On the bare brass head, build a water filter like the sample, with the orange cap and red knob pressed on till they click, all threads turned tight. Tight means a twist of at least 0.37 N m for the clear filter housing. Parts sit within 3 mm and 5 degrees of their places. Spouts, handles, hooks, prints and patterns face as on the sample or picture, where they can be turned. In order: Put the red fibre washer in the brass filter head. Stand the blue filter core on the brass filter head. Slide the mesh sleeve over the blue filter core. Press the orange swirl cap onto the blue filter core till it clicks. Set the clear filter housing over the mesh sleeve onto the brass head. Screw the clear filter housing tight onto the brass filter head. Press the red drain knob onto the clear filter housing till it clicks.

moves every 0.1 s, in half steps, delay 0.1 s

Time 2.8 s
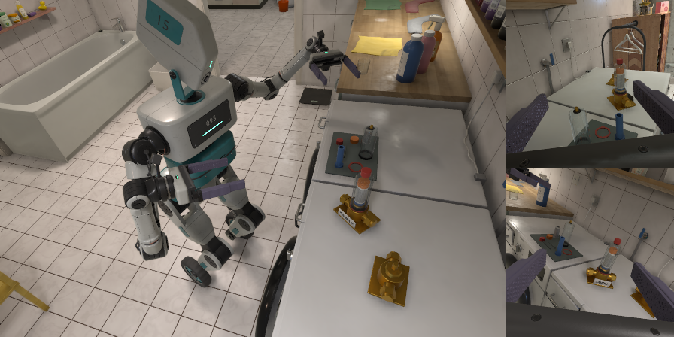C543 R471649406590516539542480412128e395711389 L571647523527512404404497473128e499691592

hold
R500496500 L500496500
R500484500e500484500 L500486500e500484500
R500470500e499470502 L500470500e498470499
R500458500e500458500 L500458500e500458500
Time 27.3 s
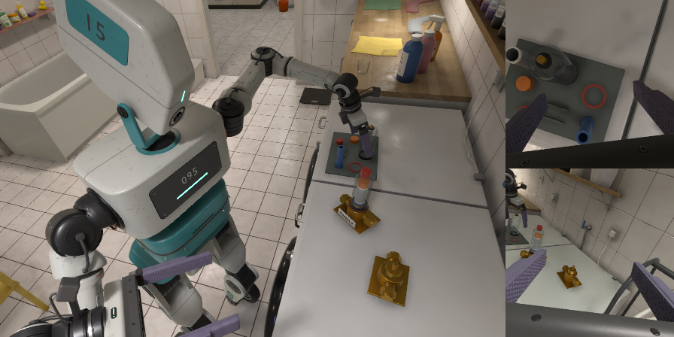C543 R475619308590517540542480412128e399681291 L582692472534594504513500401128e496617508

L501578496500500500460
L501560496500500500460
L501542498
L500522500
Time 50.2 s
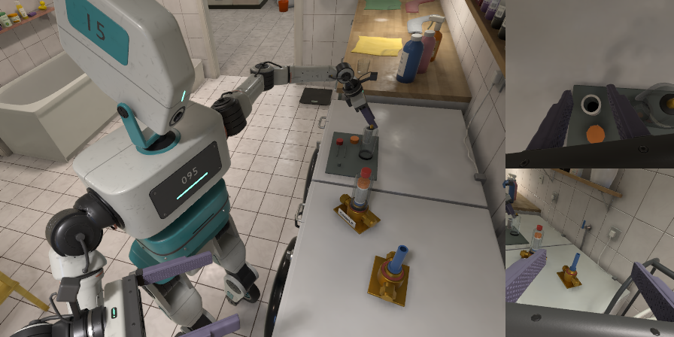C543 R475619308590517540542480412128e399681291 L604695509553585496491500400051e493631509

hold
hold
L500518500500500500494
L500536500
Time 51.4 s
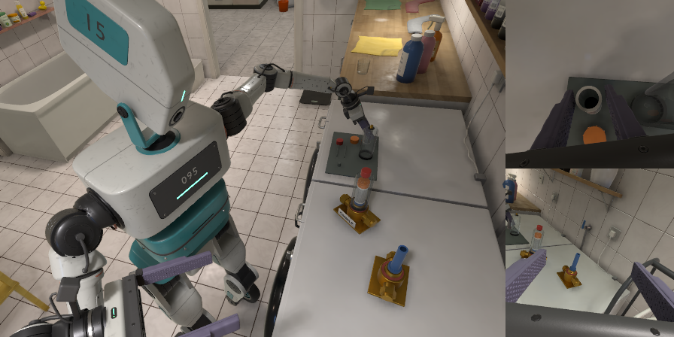C543 R475619308590517540542480412128e399681291 L604707509553585495491500400045e495632508

hold
hold
hold
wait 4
L499478502e496502502
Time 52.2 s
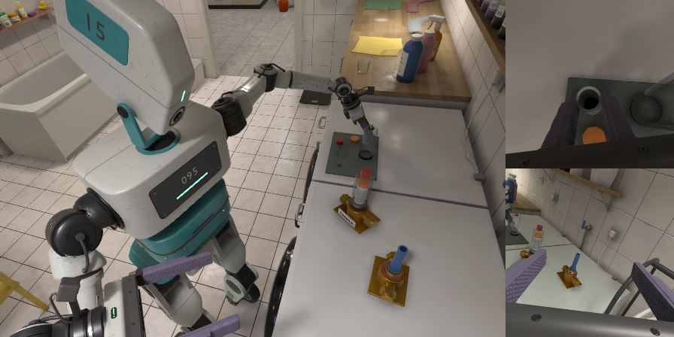C543 R475619308590517540542480412128e399681291 L604707509553585495491500400030e496631508

L500450500e488502504
L499424497500506500500e488500504
L499406494500510500500e495492504
L497396486500514500500e501488503
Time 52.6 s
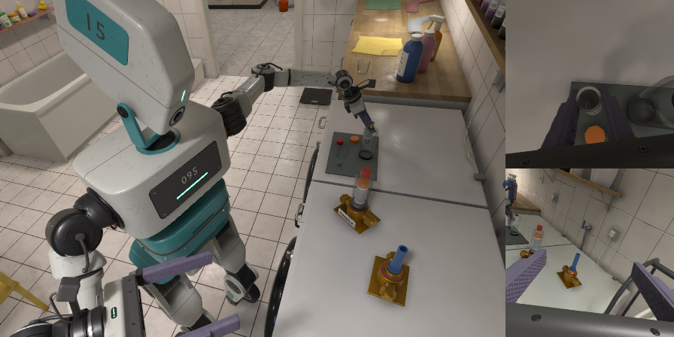C543 R475619308590517540542480412128e399681291 L604695509553585494488500401030e493631509

L495394475500516500500e504488501
L492396461500516500500e508492498
L490402447500518500500e509494497
L486412435500518500500
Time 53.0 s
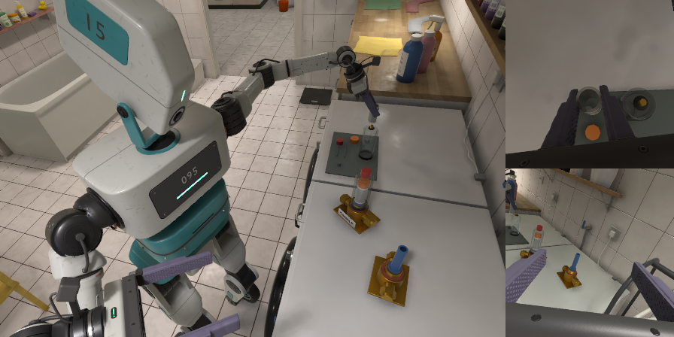C543 R475619308590517540542480412128e398681291 L602672502552585488477500403030e494629509

L484420424499518502500
L482432413499516502500
L480444404500516500500
L479456399500516500500e520498492
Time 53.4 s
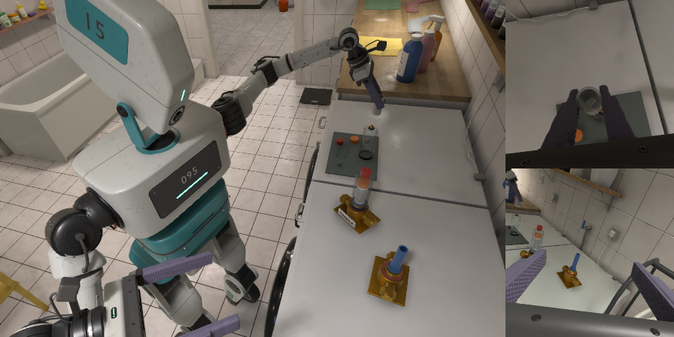C543 R475619308590517539542480412128e398681291 L599655485550585481464500407030e497627508

L477464395499516502500e524500490
L476470392499514502500e524496490
L477478391500514500500e528490487
L476486389500512500500e529490486
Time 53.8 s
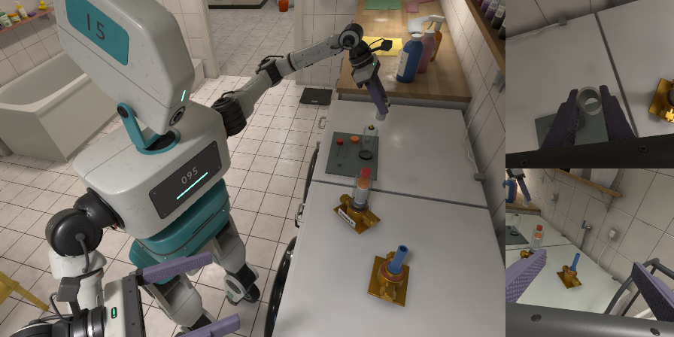C543 R475619308590517539542480412128e399681290 L594647462547585476454500411030e503626506

L476490389497512501500e531490482
L476494389497512501500
L476498389500512500500
L476502389500510500500
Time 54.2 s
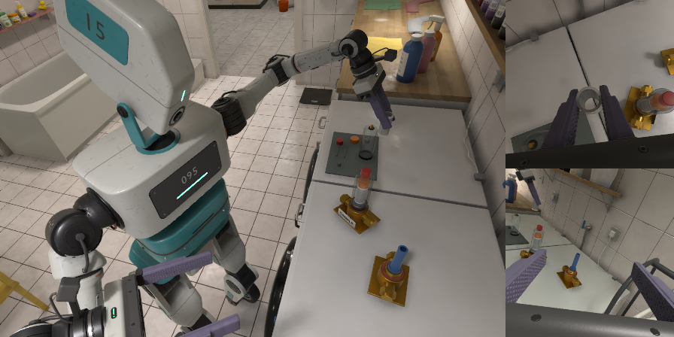C543 R475619308590517540542480412128e398681291 L588646438545585472447500415030e511623501

L476502389497508501500
L476504389499508502500
L476506389500508500500
L476508389498510499500
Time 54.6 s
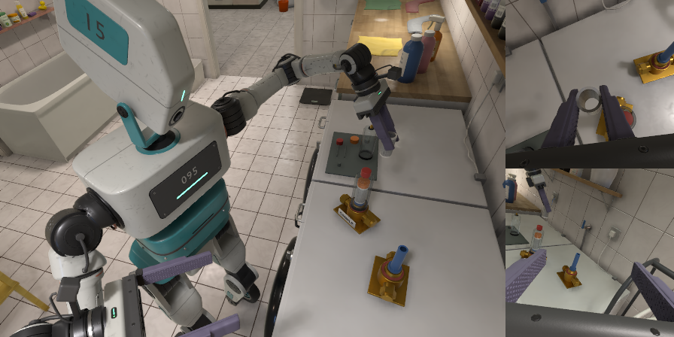C543 R475619308590517539542480412128e398681291 L583646413543585470442500419030e522619492

L477508391498510499500
L475510391500512500500
L475514391500512500500e545484437
L476520392498512499500e540482433
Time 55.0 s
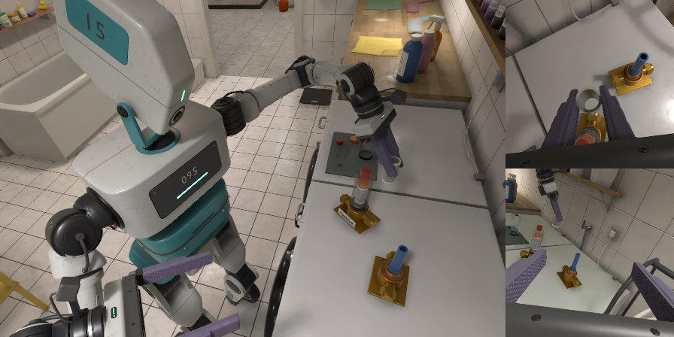C543 R475619308590517539542480412128e398681291 L577649389540585466435500424030e533616478

L477524395498514499500
L477536402499518502500
L479544416499520502500
L486546445498518499500
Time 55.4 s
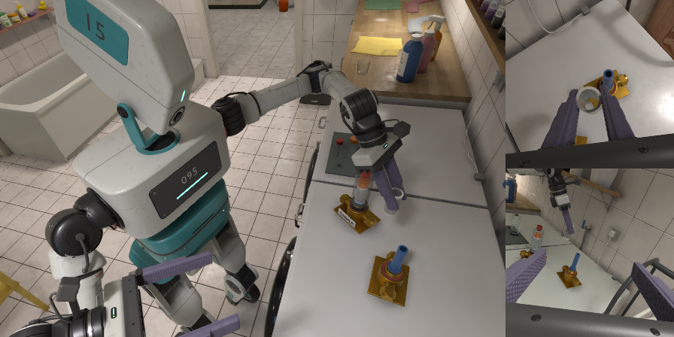C543 R475619308590517539542480412128e398681291 L572655367536585462427500432030e540616464

L493540471498514499500
L497522491
L498506499500504500500
hold
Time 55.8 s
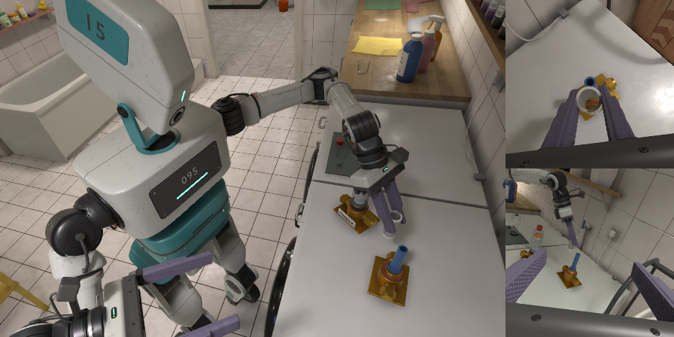C543 R475619308590517539542480412128e399681291 L571662361533585458422500438030e541618463

L500500500500500500500
L503500499
L511500488
L520502475
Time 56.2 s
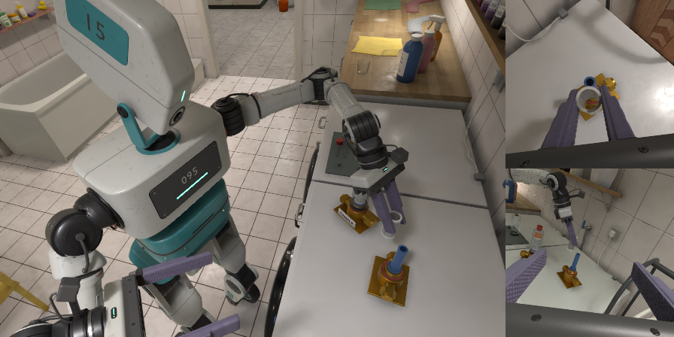C543 R475619308590517540542480412128e399681291 L571662361533585458421500438030e541618462

L526504465
L530506462
L523508470
L515510481
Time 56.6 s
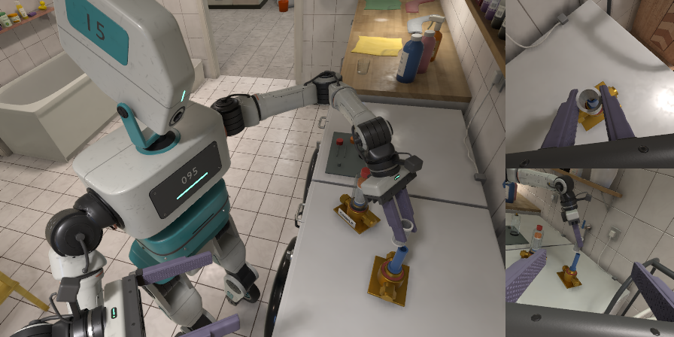C543 R475619308590517539542480412128e399681291 L577663353532585459421500438030e543618454

L507512493
L501514498
L500514500
L500514500
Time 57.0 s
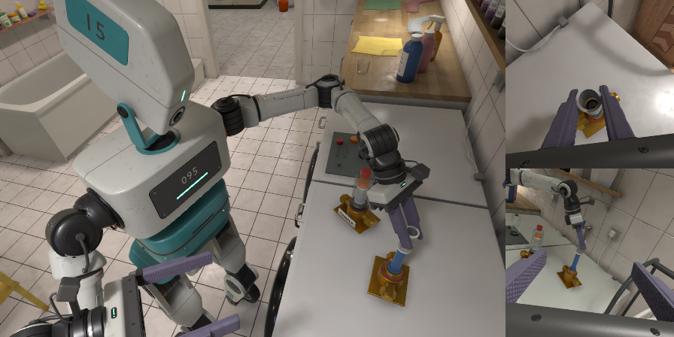C543 R475619308590517539542480412128e399681291 L578666352533585458421500438030e544619453

L499514502
L499510502
hold
hold
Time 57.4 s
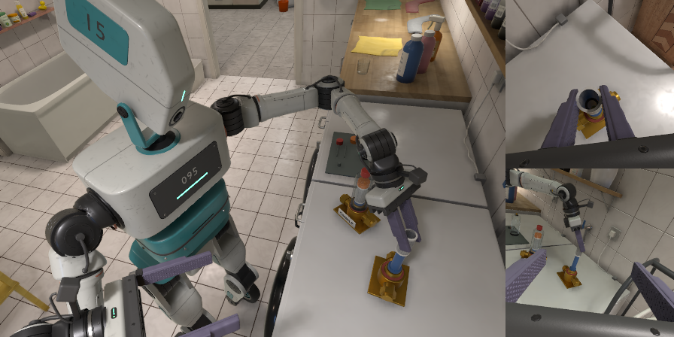C543 R475619308590517540542480412128e399681291 L578668352533585458421500438030e544620454

hold
L500520500
L500540500e500508500
L500552500e499512504
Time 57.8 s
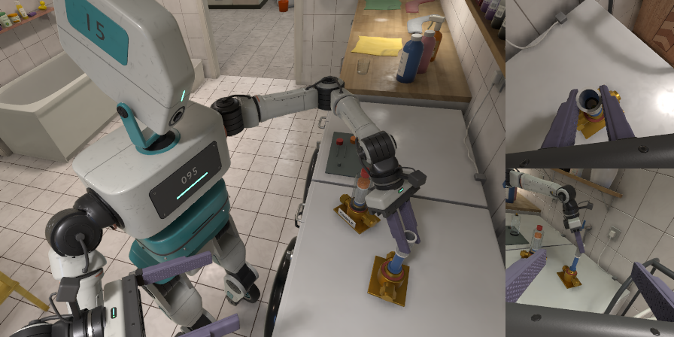C543 R475619308590517540542480412128e398681291 L578673352533585459421500438030e544621454

L500554500e499518502
L500556500e500518500
L500552500
L500542500
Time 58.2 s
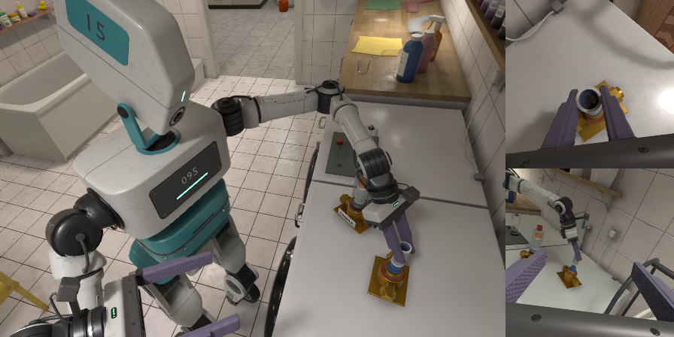C543 R475619308590517539542480412128e399681290 L578685352533585459421500438030e544625454

L500530500
L500516500
hold
hold
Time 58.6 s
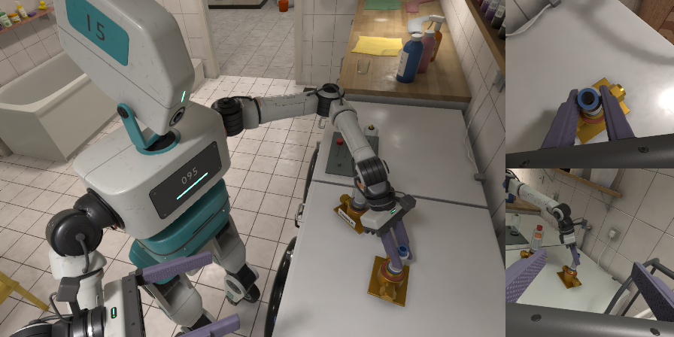C543 R475619308590517539542480412128e399681290 L578689352533585458421500438030e543626454

L500502500500500500517
hold
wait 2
L500498500
hold
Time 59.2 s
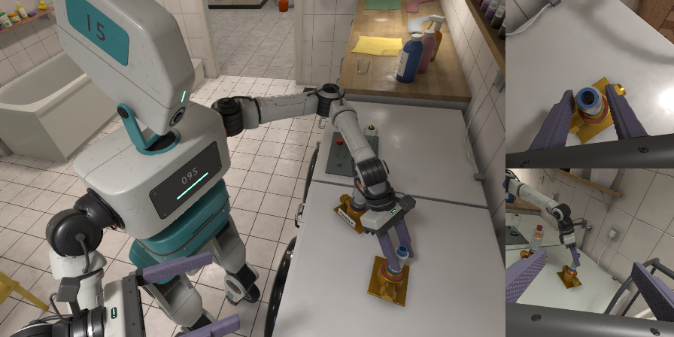C543 R475619308590517540542480412128e399681290 L578689352533585458421500438047e543626454

L500488500500498500500
L502470501500496500500
L501444503500492500500
L502422508500488500500
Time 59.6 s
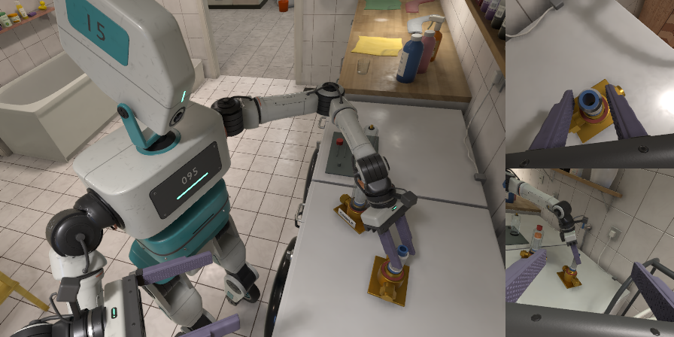C543 R475619308590517540542480412128e399681290 L578682352534585459423500436047e544624454

L502408518500486500500
L505402532502482501500
L506404545502480501507
L505412557500480500500e489462531
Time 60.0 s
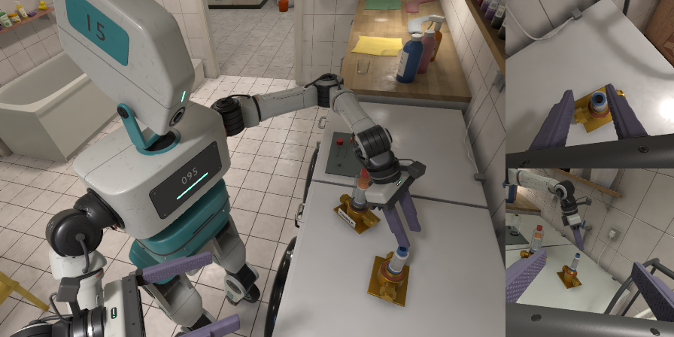C543 R475619308590516540542480412128e399681290 L579662359539585464432500426047e543617456

L505422571500482500500e485470540
L508434585501482503500e481482550
L509448593501482503500
L508458599502482501500
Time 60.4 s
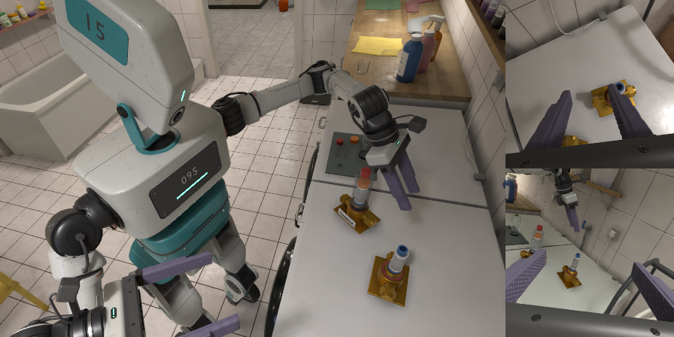C543 R475619308590516540542480412128e399681291 L581647377543585470443499418054e538613467

L507468604502482501500
L508478607500484500500
L509488608500486500500
L508494609502486501500
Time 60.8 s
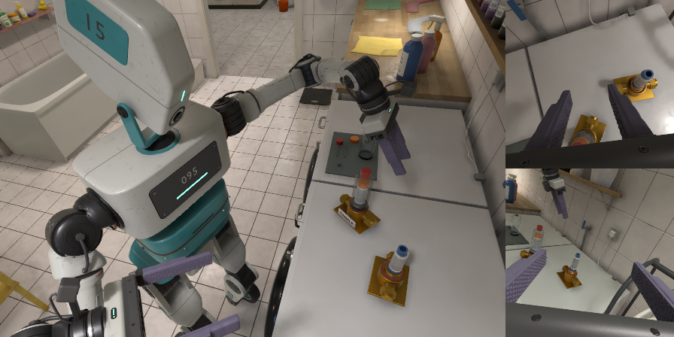C543 R475619308590516540542480412128e399681291 L582641400546585475453499412054e530615482

L508498607502488501500
L508502607502488501500
L508506609502488501500
L508510609502488501500
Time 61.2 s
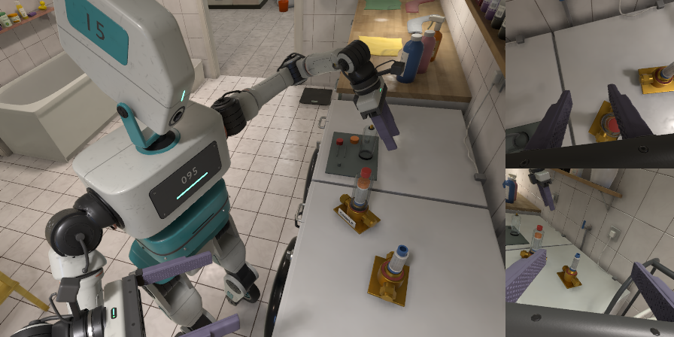C543 R475619308590516540542480412128e399681291 L584642423548585479462499408054e519620495

L506512608500488500500
L508514607500488500500e443524538
L508516607502488501500e447528532
L508520607502486501500e450526527
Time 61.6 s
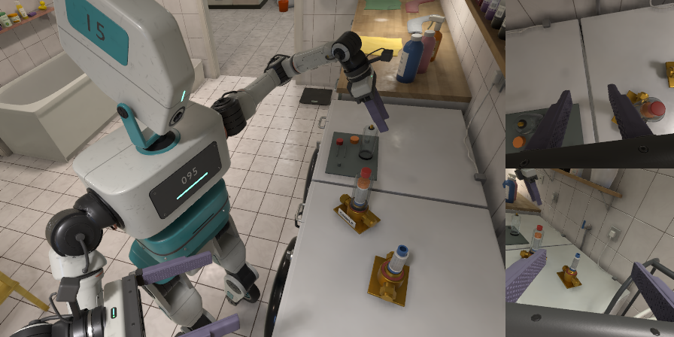C543 R475619308590517540542480412128e399681290 L585645447549586484470499405054e506625504

L508524607500486500500
L508528607501486498500
L507534604503486499500
L507540601502486501500e457518514
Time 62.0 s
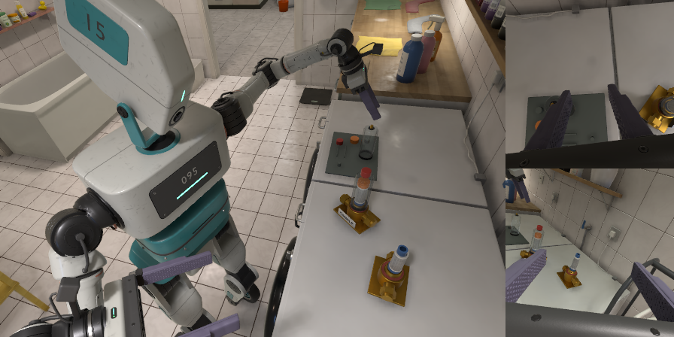C543 R475619308590516540542480412128e399681291 L587651470551586489480499402054e495629509

L506546598502486501500e458518512
L507552597500484500500e459514511
L506560591500482500500e463512509
L504568583500482500500e469512506
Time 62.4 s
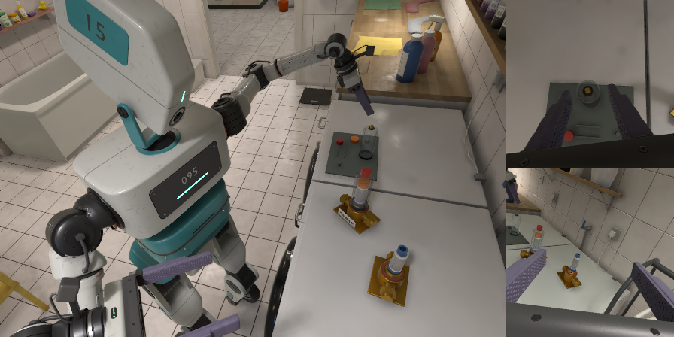C543 R475619308590516540542480412128e399681290 L588662491551586495491499400054e486632511

L504578575502482501500e473514504
L504584565503482499500e474516502
L504592555501482498500
L501596544500482500500
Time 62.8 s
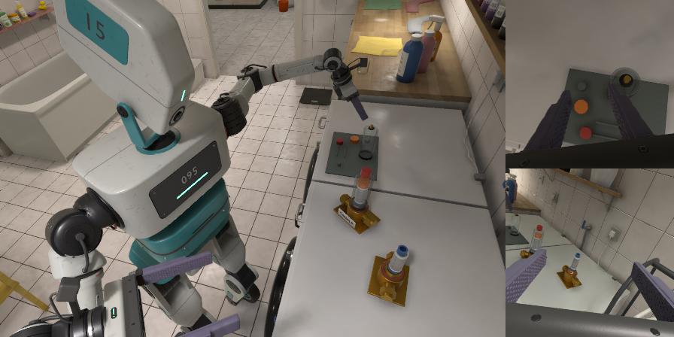C543 R475619308590517540542480412128e398681291 L589681506551586502505500400054e481635512

L500596532500484500500e496512499
L501590520500486500500e499516497
L500574510500488500500e502514497
L499552504500492500500
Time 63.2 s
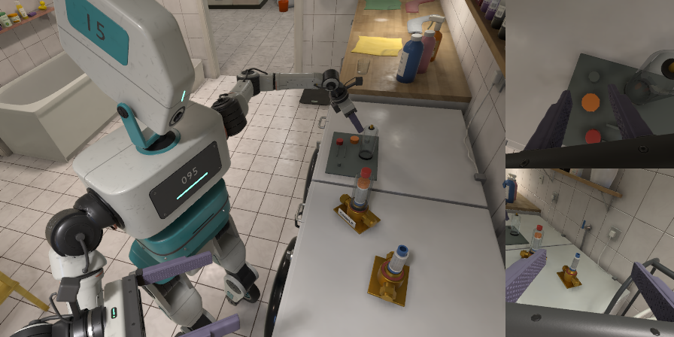C543 R475619308590517540542480412128e398681291 L589700511550586507516499401054e481638511

L499530502
L500512500500498500500
hold
hold
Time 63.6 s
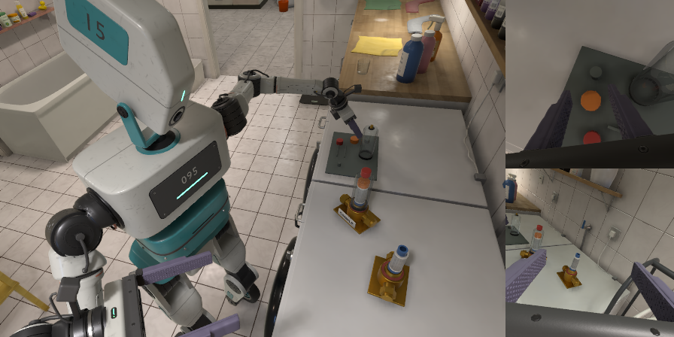C543 R475619308590517539542480412128e398681291 L589704511550586508518499402054e481638511

hold
L500514500502500501494
L500530500
L499536502
L500534500
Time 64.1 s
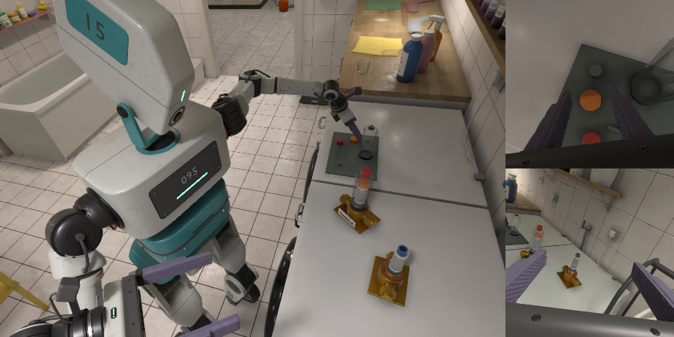C543 R475619308590517540542480412128e398681291 L589708511550586509518500402053e482638511

L500528500e502512497
L500520500e499512497
L500510500e498506499
L500504500e500498500
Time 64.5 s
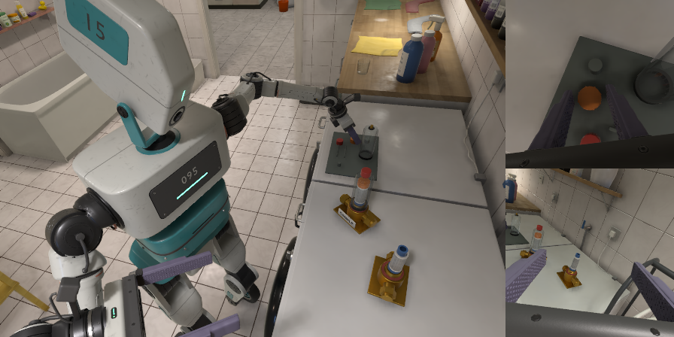C543 R475619308590517540542480412128e399681291 L589714511550586509518500402048e482640510

hold
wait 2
L500500500500500500472
hold
hold
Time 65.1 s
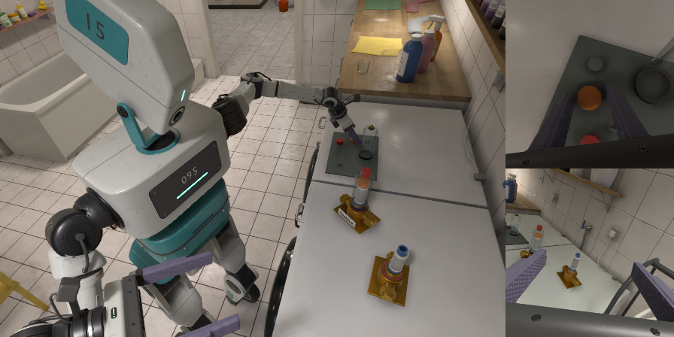C543 R475619308590517540542480412128e398681291 L589714511550586509518500402048e483640510

hold
hold
hold
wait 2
L500480500500504500500
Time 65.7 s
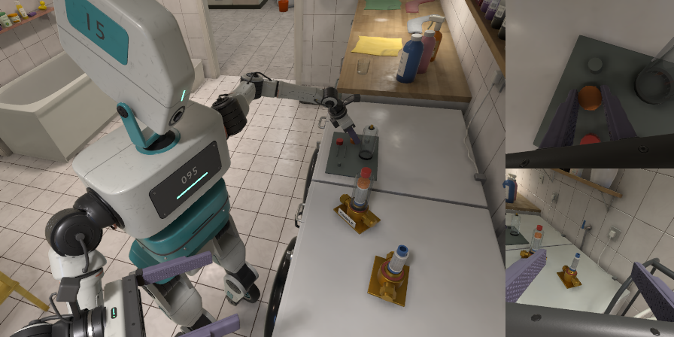C543 R475619308590517540542480412128e398681291 L589714511550586509518500402033e483640510

L500458500500506500500
L499434497500510500500
L501416496500512500500e488492504
L500404490500516500500e493494503
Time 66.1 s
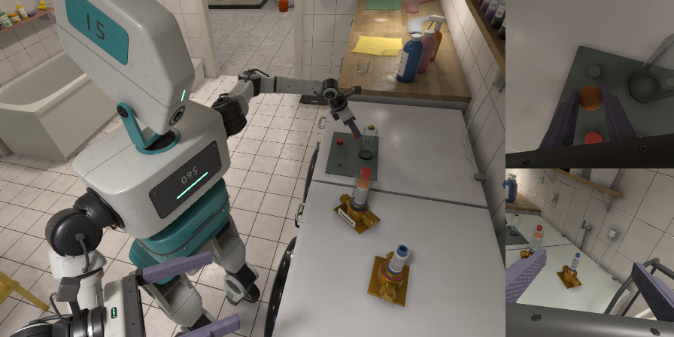C543 R475619308590516539542480412128e398681291 L589701511550586506511500401033e481638511

L499398480500520500500e498486503
L498400467500520500500e503484502
L497404454500520500500e509484501
L495412443500522500500e514484500
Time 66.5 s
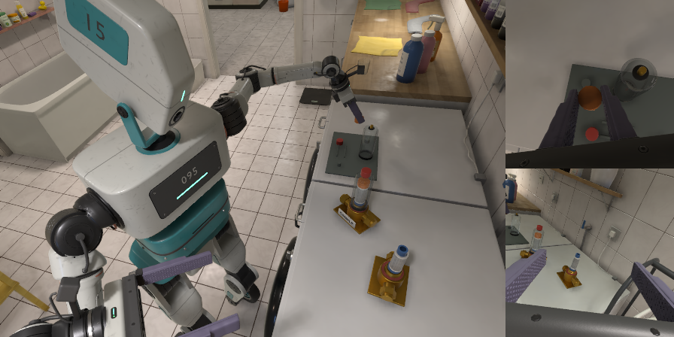C543 R475619308590517539542480412128e398681291 L589679504551586498496500400033e481635512

L493420432500522500500e521492497
L492428420500520500500
L490438411499520502500
L489450406499520502500
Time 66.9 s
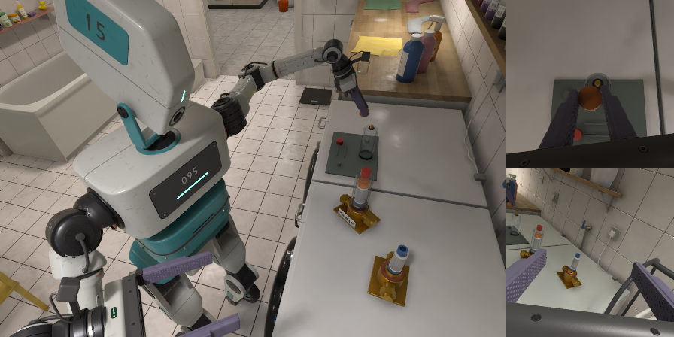C543 R475619308590516539542480412128e399681291 L587663487550586490480501402033e486632511

L490460401500520500500
L489468398500518500500e536494490
L488474396497516501500e543496486
L490480394497516501500
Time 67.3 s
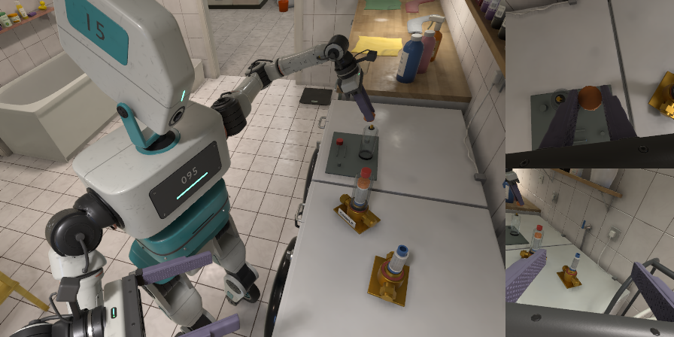C543 R475619308590517539542480412128e398681291 L584655465548586484467500406033e493630509

L488486393500516500500
L488490393500516500500
L488494393500514500500
L488498393497512501500
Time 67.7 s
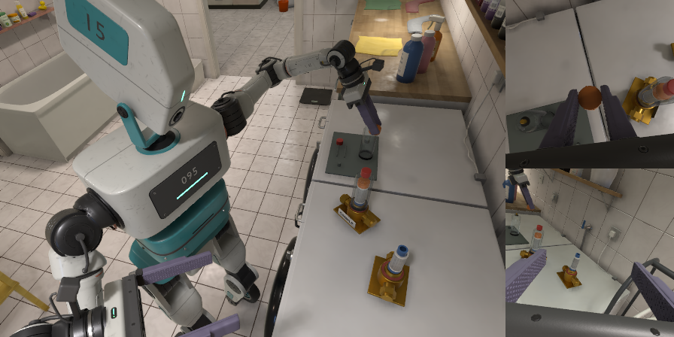C543 R475619308590517539542480412128e399681291 L582653442546586479457501410033e504626505

L488502393497512501500
L488502393500512500500
L488502393500510500500
L488504393498510499500
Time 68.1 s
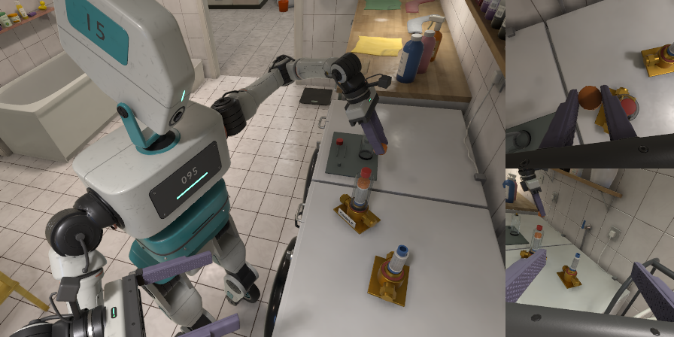C543 R475619308590517539542480412128e399681291 L579653418544586475450501414033e516621497

L488506393498510499500
L487508395500512500500
L488510393500514500500e553478437
L488512393498514499500
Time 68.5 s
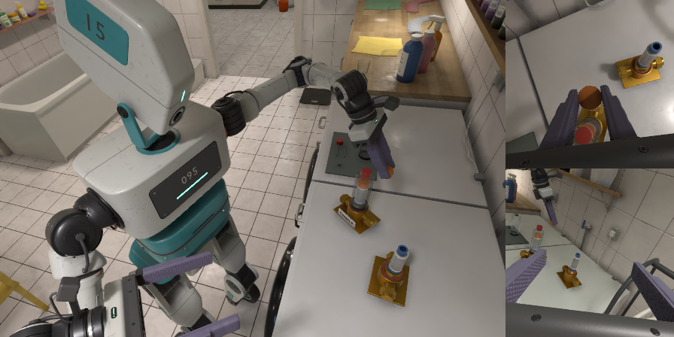C543 R475619308590517539542480412128e399681291 L576655395541587471442501418033e529617484

L488514396498514499500
L487522397499516502500
L487528397500520500500
L488538407498522499500
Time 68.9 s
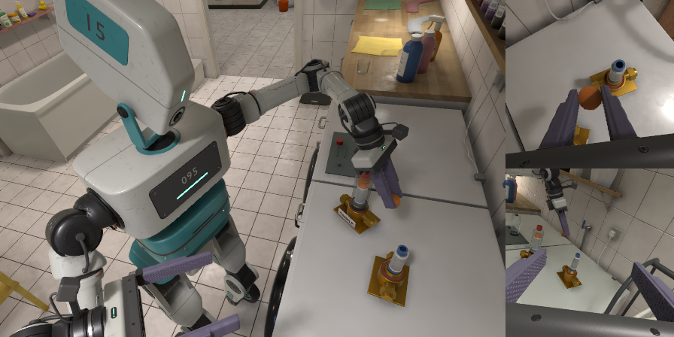C543 R475619308590517539542480412128e399681290 L574660372537587467433500426033e539615468

L488544424498524499500
L494542452498522499500
L496534478498516499500
L499518494
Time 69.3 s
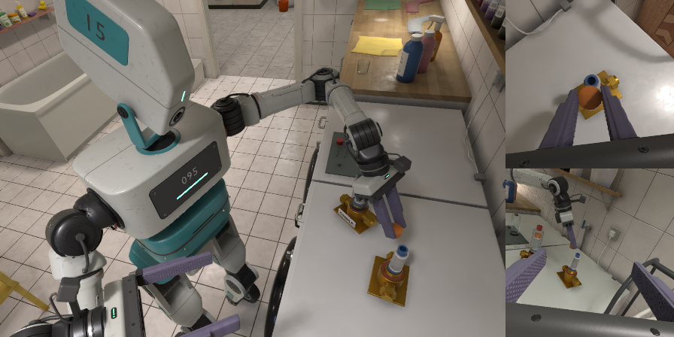C543 R475619308590517539542480412128e399681290 L572668360532586461422501437033e541618461

L500506500500502500500
hold
hold
L506500492
L513500480
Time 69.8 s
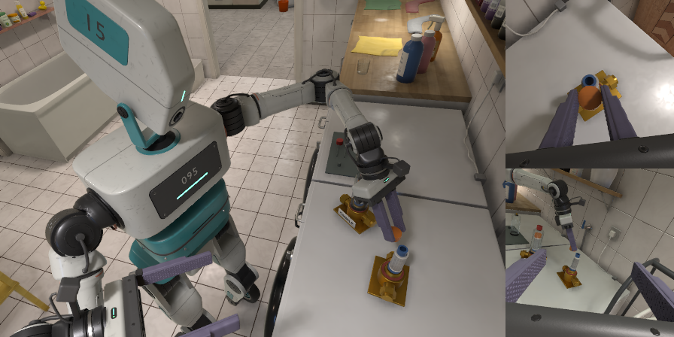C543 R475619308590517539542480412128e399681291 L572669360532586461422501438033e542618460

L521504473
L521506473
L516508480e504494483
L511510488e502494489
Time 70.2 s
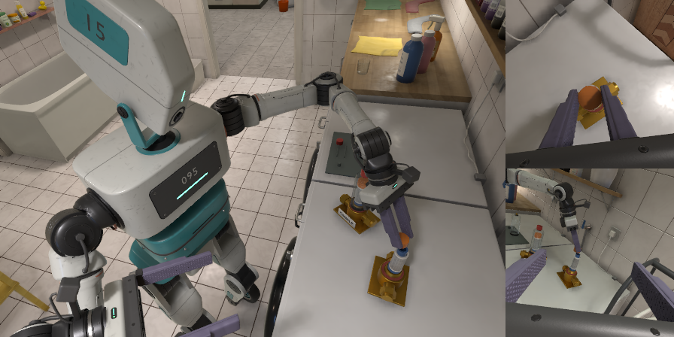C543 R475619308590517539542480412128e399681290 L576670354532586461422500438033e543618455

L504510493e502502494
L501514498
L500516500
L499516502
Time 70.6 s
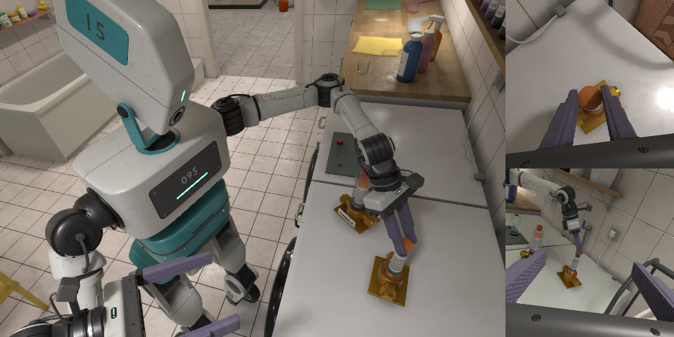C543 R475619308590517540542480412128e398681291 L577673353532586461422501438033e543619454

L500516500
L500514500
L500508500
hold
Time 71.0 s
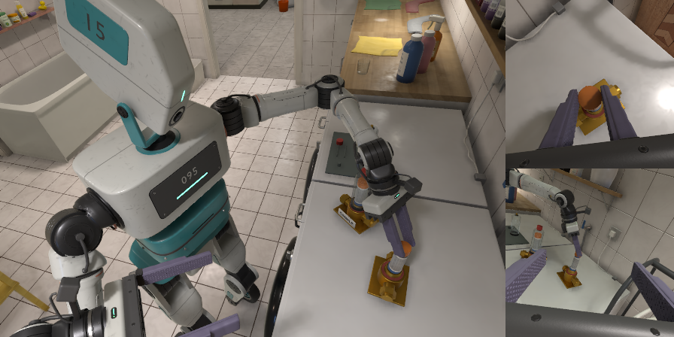C543 R475619308590517540542480412128e399681291 L577676353532586461422501438033e543620454

hold
L500510500
L500520500
L500524500
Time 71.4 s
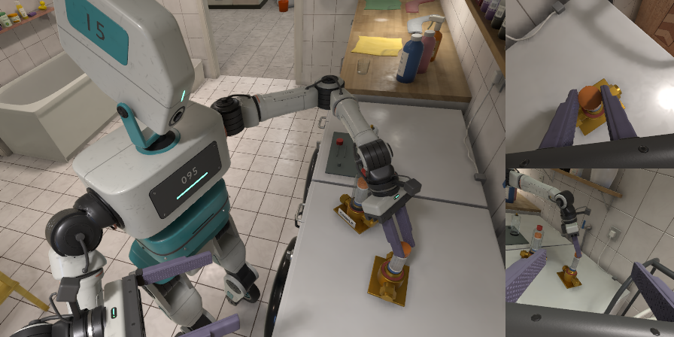C543 R475619308590516540542480412128e399681291 L577677353532586460422501438033e543620454

L501534503
L501538503
L499540504
hold
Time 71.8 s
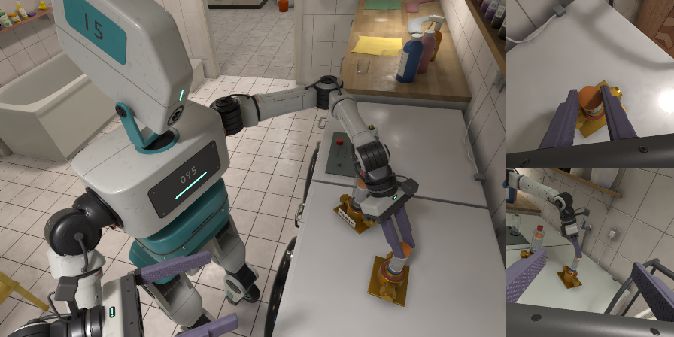C543 R474619308590516539542480412128e398681291 L577677353534585458422501438033e543621455

L499542504
hold
L499542504506500506500
hold
hold
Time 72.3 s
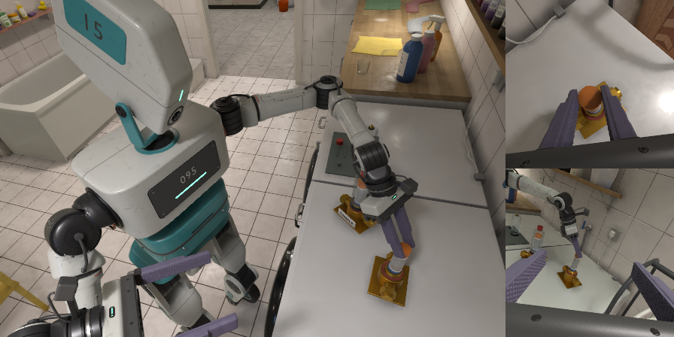C543 R474619308590516539542480412128e398681291 L577677353534584458421500438033e543621455

L498548503
L498554503
L498560503
L498560506
